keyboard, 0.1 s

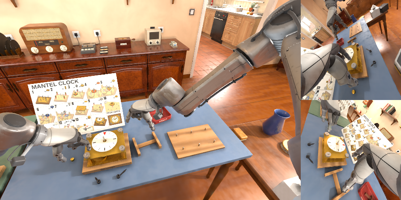R -47 480 445, -3 100 2, -91 -4 41, 73, tips 9 -10 133, 16 112 134, 6 47 80, -11 43 71. L -283 508 320, 4 100 3, -84 5 -54, 50, tips 11 -5 134, 16 -96 135, 7 -47 80, -11 -43 71. Base. Camera 638, 0 61 79, 100 0 0

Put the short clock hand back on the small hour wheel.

L> d17 f14 s12 x13 thumb 1 -3 -4 index 0 3 -4
